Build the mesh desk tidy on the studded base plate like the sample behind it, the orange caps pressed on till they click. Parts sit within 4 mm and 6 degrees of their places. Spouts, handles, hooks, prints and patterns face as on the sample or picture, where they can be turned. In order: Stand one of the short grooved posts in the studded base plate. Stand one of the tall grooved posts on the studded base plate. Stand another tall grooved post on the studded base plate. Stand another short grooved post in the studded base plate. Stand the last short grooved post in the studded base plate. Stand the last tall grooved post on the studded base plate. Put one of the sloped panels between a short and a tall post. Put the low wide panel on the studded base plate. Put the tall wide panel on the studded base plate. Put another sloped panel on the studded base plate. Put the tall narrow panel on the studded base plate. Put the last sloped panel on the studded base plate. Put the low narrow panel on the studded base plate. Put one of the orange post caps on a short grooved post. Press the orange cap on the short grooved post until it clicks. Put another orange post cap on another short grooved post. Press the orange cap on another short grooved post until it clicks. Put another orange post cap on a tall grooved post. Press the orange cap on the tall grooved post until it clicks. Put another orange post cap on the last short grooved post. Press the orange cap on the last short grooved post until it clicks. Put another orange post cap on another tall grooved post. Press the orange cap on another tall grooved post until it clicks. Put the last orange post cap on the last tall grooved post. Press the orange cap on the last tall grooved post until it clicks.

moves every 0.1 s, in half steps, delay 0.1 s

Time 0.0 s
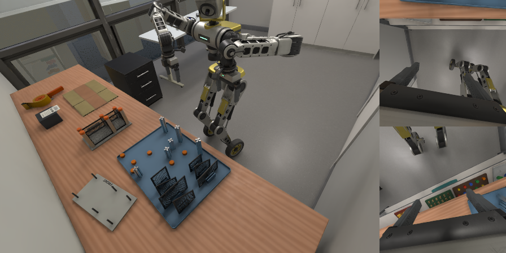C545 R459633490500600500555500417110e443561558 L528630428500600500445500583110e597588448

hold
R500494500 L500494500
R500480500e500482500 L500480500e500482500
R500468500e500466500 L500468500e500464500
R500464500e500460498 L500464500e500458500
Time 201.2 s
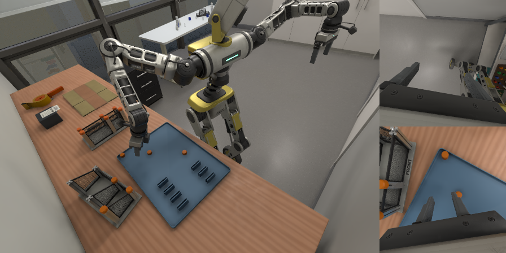C545 R420661382468595503511500599042e414564431 L651622476500600500420500441110e627580543

R512544547502512502500
R508538529
R503526514500504500500
R501516506
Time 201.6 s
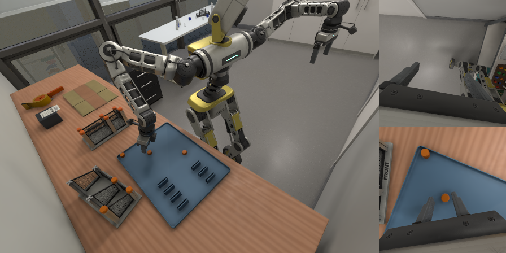C545 R423670391467594506519500598042e413565429 L651622476500600500420500441110e627580543

hold
hold
hold
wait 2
R498510500
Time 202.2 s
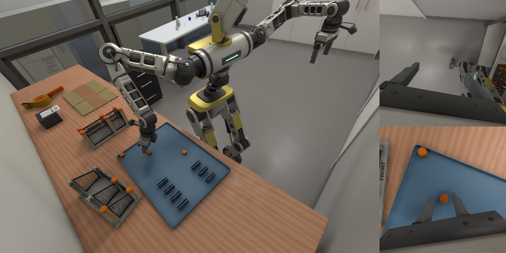C545 R423671391467594506520500598042e413566428 L651622476500600500420500441110e627580543

R496522500
R496530498
R500530500
R500524500500498502500
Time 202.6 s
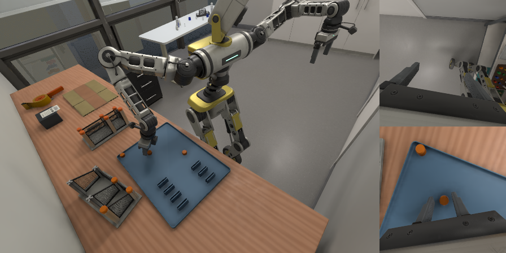C545 R422676391467594506520500598042e412569425 L651622476500600500420500441110e627580543

R500516500
R500508500
hold
hold
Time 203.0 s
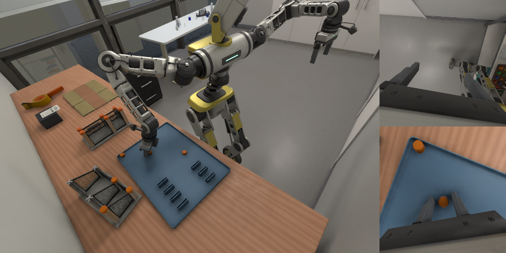C545 R422679391466594506519500598042e412571422 L651622476500600500420500441110e627580543

R500500500500500500460
R500500500500500500460
R500500500500500500476
hold
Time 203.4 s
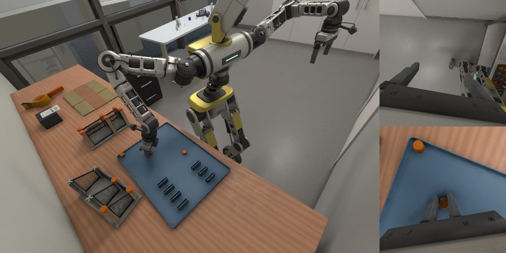C545 R422679391466594506519500598022e412571422 L651622476500600500420500441110e627580543

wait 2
R500486498
R497470492
R488456479
R479450462502498500500
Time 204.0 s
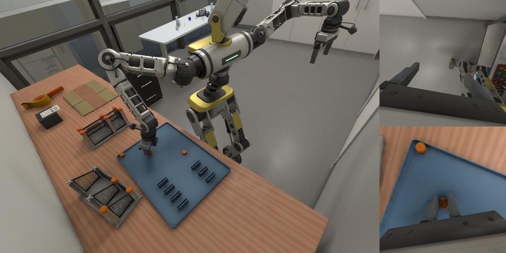C545 R422676390466594506519500598022e412569424 L651622476500600500420500441110e627580543

R469446443502496500500
R462448430500494500500
R458452424498494500500e501504492
R457456420500494500500e495514486
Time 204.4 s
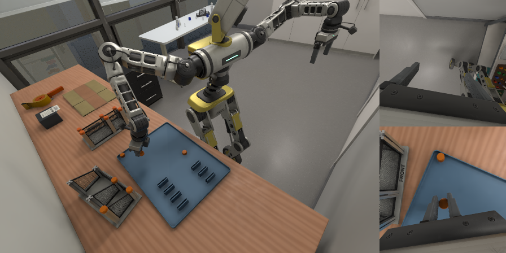C545 R416664379466594506516500599022e413565426 L651622476500600500420500441110e627580543

R455460418500494500500e496514474
R455462418500494500500e499514466
R455464418498494502500e499518462
R457466420498494502500
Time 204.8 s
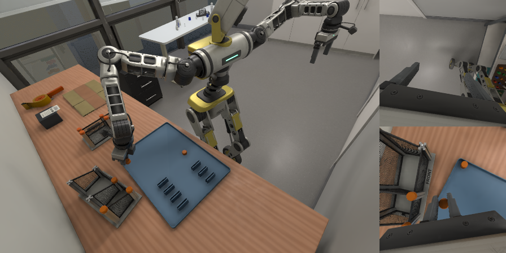C545 R406655362466594505512499599022e413568421 L651622476500600500420500441110e627580543

R468470433500494500500
R476474448500494500500
R474478448
R465484441500496502500
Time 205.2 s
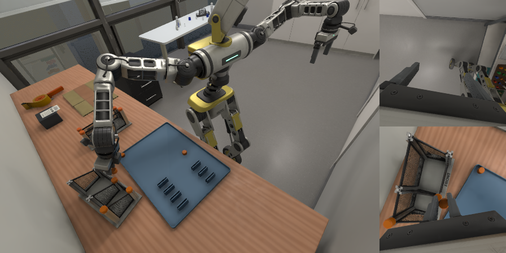C545 R399649347466594503508499600022e413572413 L651622476500600500420500441110e627580543

R461490436500496500500
R462490434500496500500
R462488434498496502500
R463488437498496502500
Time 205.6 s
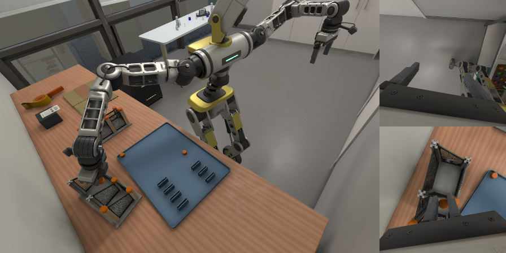C545 R391646334466594502505499600022e415577403 L650622476500600500420500441110e627580543

R471494447498496502500
R479500460
R486504477500498502500
R493504489
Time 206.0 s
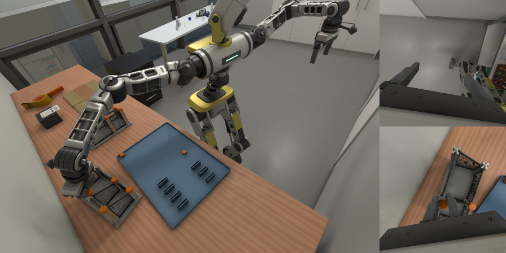C545 R385645323466594501503500600022e418584393 L651622476500600500420500441110e627580543

hold
R500500500
hold
hold
hold
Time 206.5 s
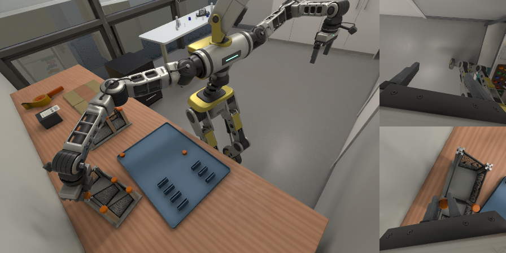C545 R384645322465594501502500600022e419585391 L651622476500600500420500441110e627580543

R494508501
R492514501
R494512501
hold
R500504500
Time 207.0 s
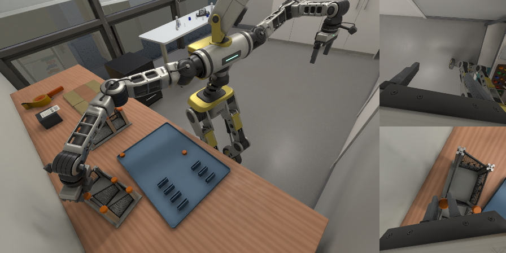C545 R383647322465594501502500600022e419586391 L650622476500600500420500441110e627580543

R500510500
R500512500
R500510500
R502508500
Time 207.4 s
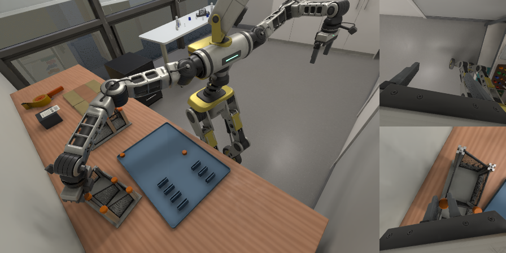C545 R383649322465594501502500600022e419586391 L651622476500600500420500441110e627580543

R500508500
R500506500
hold
hold
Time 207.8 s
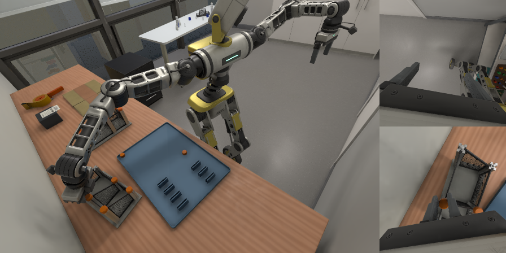C545 R383650322465594501502500600022e419586390 L651622476500600500420500441110e627580543

R500486500
R498470502
R492468519
R485480539e481478536
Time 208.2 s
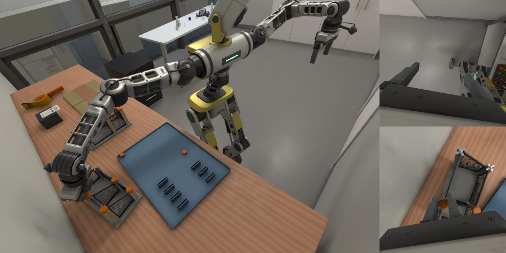C545 R383646322465594501502500600022e419585391 L651622476500600500420500441110e627580543

R477494558
R472504570
R469512580
R469516584
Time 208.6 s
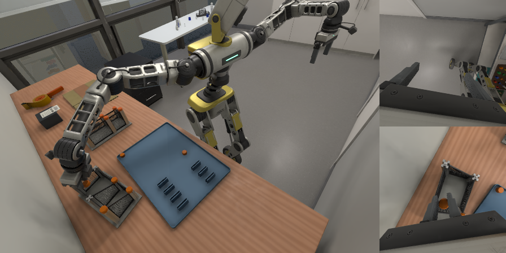C545 R377645335465594501502500600022e415579402 L651622476500600500420500441110e627580543

R469520584
R471524580
R474524572e491492553
R477524560
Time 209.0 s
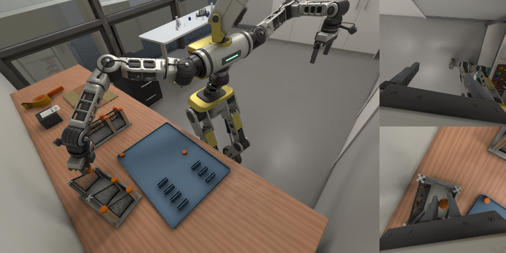C545 R371650353465594501502500600022e412573415 L651622476500600500420500441110e627580543

R482524545
R487522531
R492516517
R497510508
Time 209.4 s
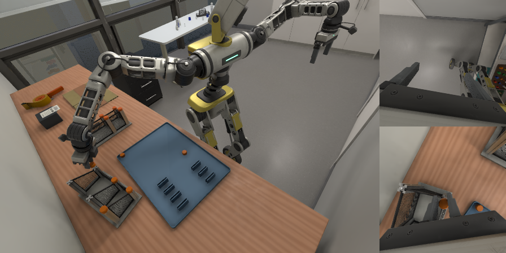C545 R367655362465594501502500600022e411573422 L651622476500600500420500441110e627580543

hold
hold
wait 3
R496508500
R494514497
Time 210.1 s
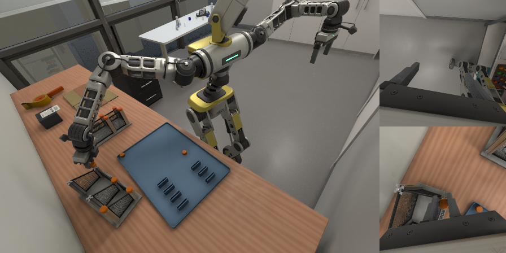C545 R367656362465594501502500600022e411573422 L651622476500600500420500441110e627580543

R496510498
R498504500
R498504502
R500508500
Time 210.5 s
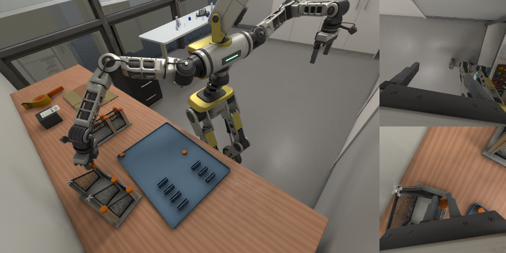C545 R367658362465594501502500600022e411574421 L651622476500600500420500441110e627580543

R500510500
R500510500
R500508500
R500508500
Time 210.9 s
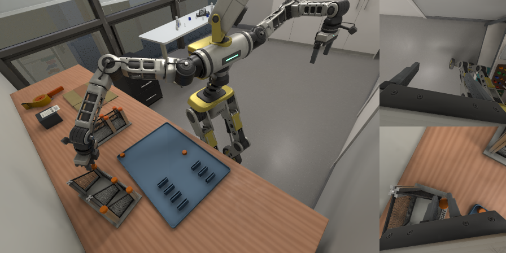C545 R366660362465594501502500600022e411575421 L651622476500600500420500441110e627580543

hold
R500504500
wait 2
R500502500
R500500500500500500516
hold
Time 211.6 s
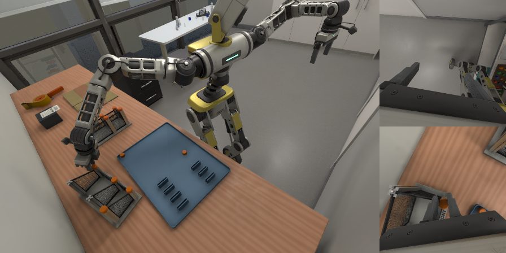C545 R367660362465594501502500600022e411575420 L651622476500600500420500441110e627580543

hold
hold
R500498498
R500488500
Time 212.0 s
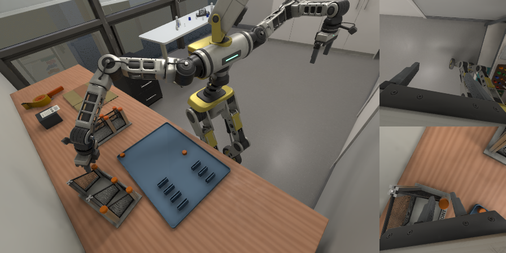C545 R367660362465594501502500600038e411575420 L651622476500600500420500441110e627580543

R500478500
R502478500
R504486500
R502494500
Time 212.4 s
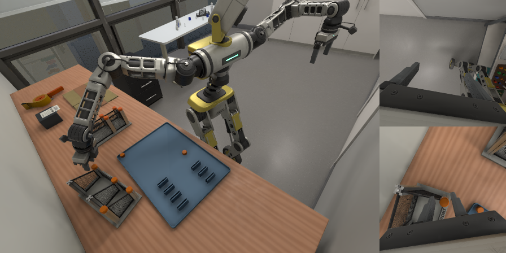C545 R367656362465594501502500600038e411573421 L651622476500600500420500441110e627580543

hold
hold
R500500500500500500462
hold
hold
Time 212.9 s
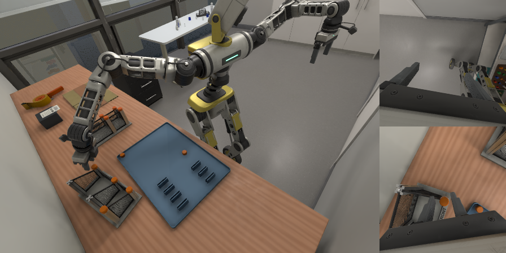C545 R367656362465594501502500600024e411573422 L651622476500600500420500441110e627580543

hold
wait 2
R500504500
R500510500
R500512500
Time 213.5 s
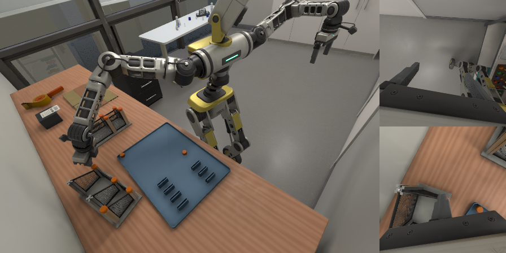C545 R367656362465594501502500600000e411573422 L651622476500600500420500441110e627580543

R500510500
R500506500
hold
R500506500
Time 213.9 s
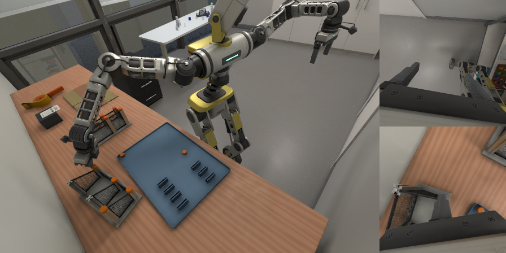C545 R367658362465594501502500600000e411573421 L651622476500600500420500441110e627580543

hold
hold
R498518500
R496528500e496518496
R496532500
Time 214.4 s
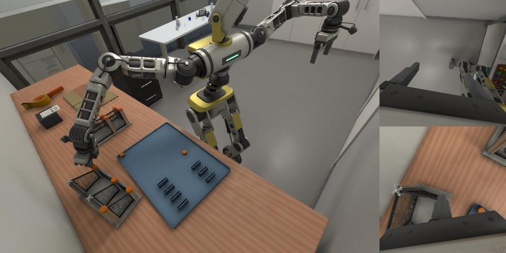C545 R367658362464593500502501600000e411573421 L651623476500600500420500441110e627580543

R498534500
hold
R498532500
R500518498
R502506498
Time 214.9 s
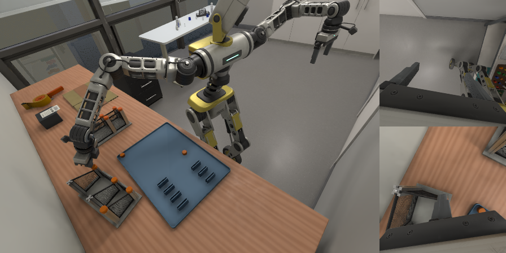C545 R367658362464593500503501600000e411575421 L651623477500600500420500441110e627580543

R502504500
R502502500
hold
hold
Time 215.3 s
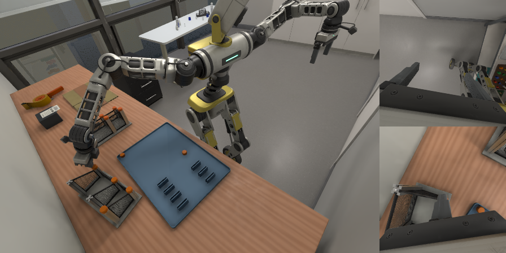C545 R367658362465594501502500600000e411574421 L651622476500600500420500441110e627580543

R500498500
R500492500500500500540
R498480500500500500540
R502472502500498500540
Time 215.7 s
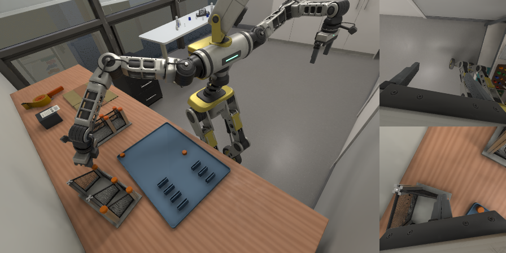C545 R367657362465594501502500600015e411574422 L651622476500600500420500441110e627580543

R509478513500492500512
R518488526500486500500
R525502540500478500500
R532514549500474498500e505486561
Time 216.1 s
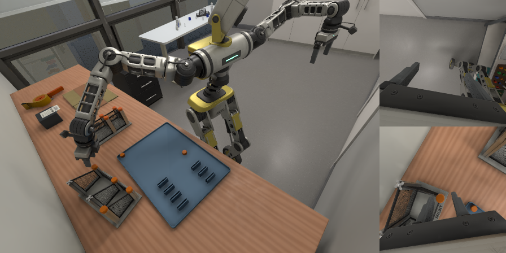C545 R370653366465594498495500600042e412570426 L651622476500600500420500441110e627580543

R535522553500470498500e505494563
R537528555500468500500
R537536555500468500500
R537540553500470498500e515474529
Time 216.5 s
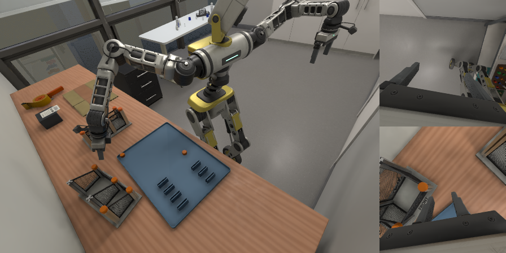C545 R377658378467594490472500596042e413567439 L651622476500600500420500441110e627580543

R536544549500472498500e516462501
R530542543500476500500e514464483
R521540530500484500500e506478474
R512534519500490500500e500490472
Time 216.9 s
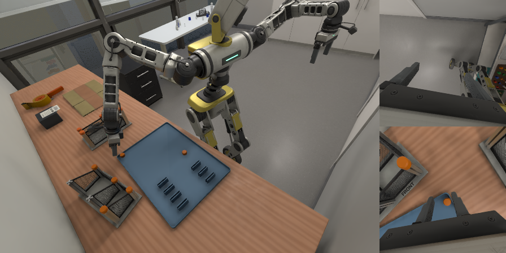C545 R384667387469594484454500589042e416561442 L651622476500600500420500441110e627580543

R505524508e498496476
R502514504e500498482
Re501498490
hold
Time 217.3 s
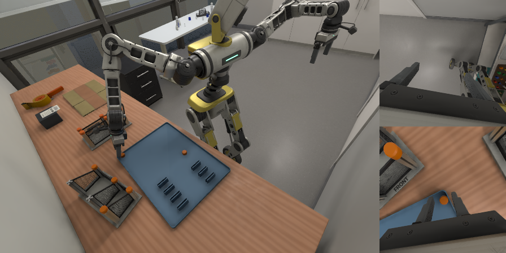C545 R385671389470594483452500587042e416560437 L651622476500600500420500441110e627580543

hold
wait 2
R502510498
R504520498502500498500e493510483
R504528498e492512475
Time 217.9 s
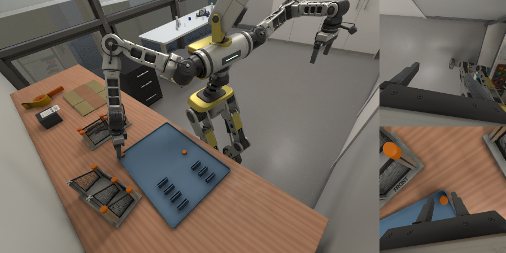C545 R386672389470594483452500588042e416560436 L651622476500600500420500441110e627580543

R502530500e491518483
R502524500e490520495
R500516500e494514499
Re496508500
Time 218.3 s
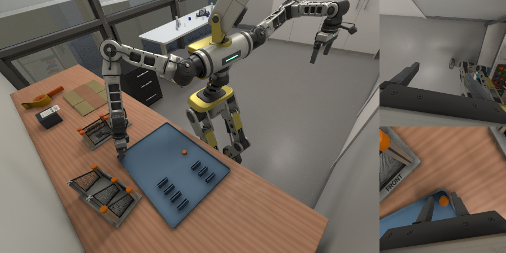C545 R386678389471594484452500588042e414564433 L651622476500600500420500441110e627580543

hold
hold
R500500500500500500460
R500500500500500500460
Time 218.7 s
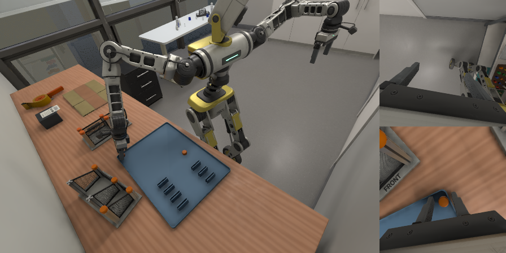C545 R386679389471594484452500588042e414565433 L651622476500600500420500441110e627580543

R502500498500500500471
hold
hold
hold
hold
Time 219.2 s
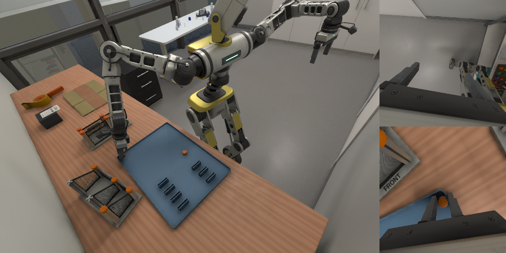C545 R386679389471594484451500587027e414565433 L650622476500600500420500441110e627580543

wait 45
R502500498500502500515
hold
R500500500
hold
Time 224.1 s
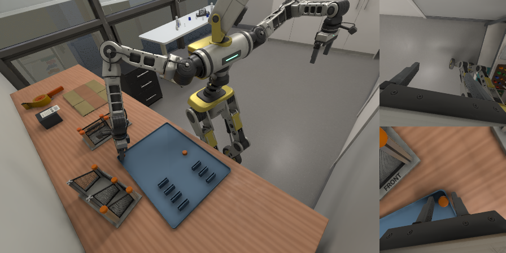C545 R386679389471594484451500587042e414565433 L651622476500600500420500441110e627580543

R500496500
R500478500
R498462500e521456484
R494464501498500500500e522454474
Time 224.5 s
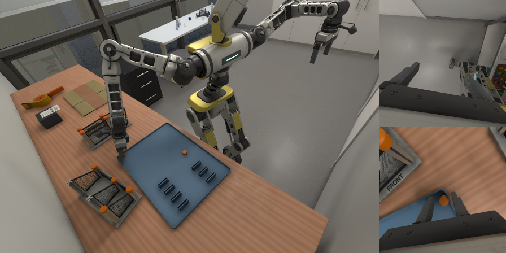C545 R386676389470594484452500587042e414563433 L650622476500600500420500441110e627580543

R494476501e518468477
Re509486489
hold
R500500500
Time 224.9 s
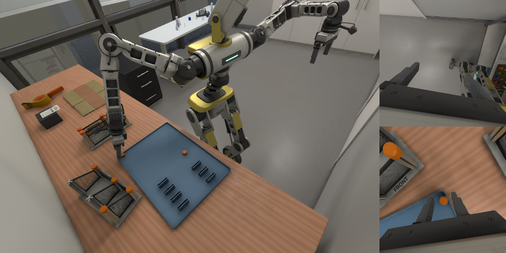C545 R385671389471594483451501587042e418556429 L651622476500600500420500441110e627580543

hold
hold
R500500500
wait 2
R502502502
hold
R500500502
hold
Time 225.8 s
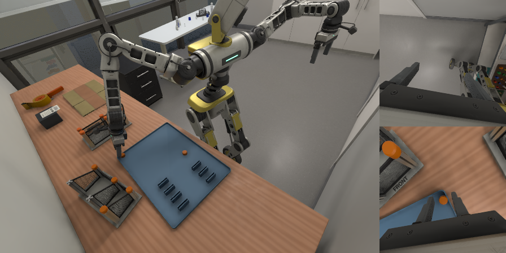C545 R386671389471594483451500587042e418556429 L651622476500600500420500441110e627580543

R500500500500500500487
R500498500500496500500
R500496498500492500500
R500494498500484502500
R500494498500476502500
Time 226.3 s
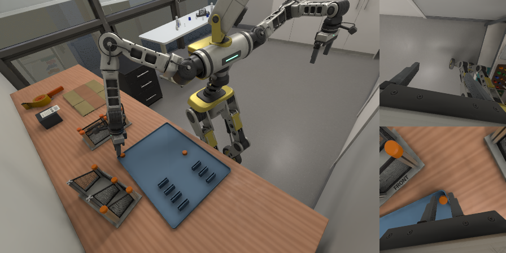C545 R386671389471594482448500585029e418556428 L651622476500600500420500441110e627580543

R502494500500470500500
R502496498500464498500
R504498496500462500500e518484435
R504498496500462500500e509494465
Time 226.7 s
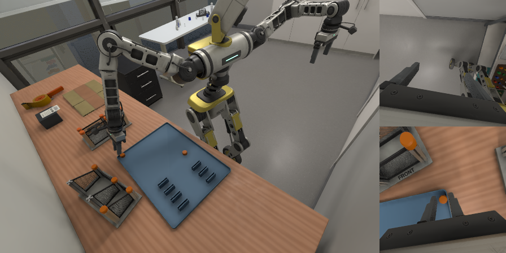C545 R386670389476594476429500570029e421552421 L651622476500600500420500441110e627580543

R502498498500462500500
R504500500500462500500
R504498496500460500500
R502498498500460500500
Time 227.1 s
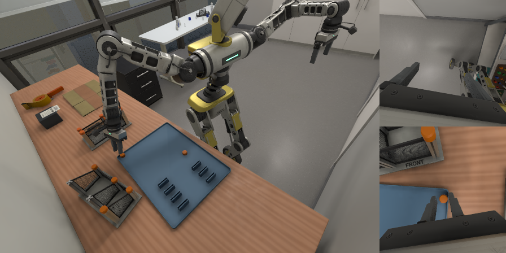C545 R387670388484594470412500548029e423552415 L651622476500600500420500441110e627580543

R502500500500462500500
R504500498500462500500
R504498498500462500500e496506498
R504500500500462500500
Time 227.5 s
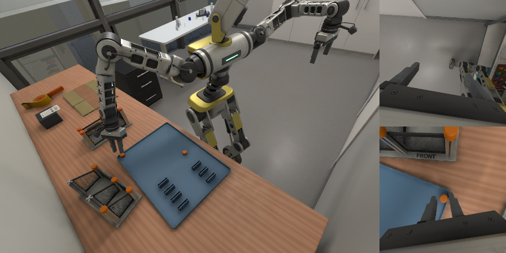C545 R388669388493594467402500520029e423553412 L651622476500600500420500441110e627580543

R504500500500462498500
R504500498500462498500
R504500500500462500500
R504500500500462500500e494510503
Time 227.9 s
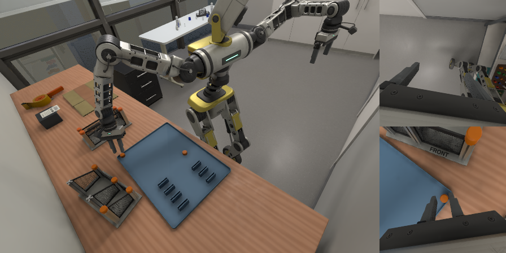C545 R388669388504594466400501491029e422554411 L651622476500600500420500441110e627580543

R504500500500462500500
R504502500500462500500
R504502500500460500500e497512486
R504502500500462500500e500512478
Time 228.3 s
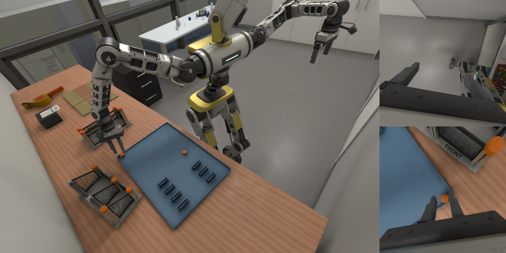C545 R389669388513594469407501463029e421556411 L651622476500600500420500441110e627580543

R504502502500462500500e502514472
R504502502500462500500e503516470
R502502502500462500500e503516470
R502502502500462500500e502516472
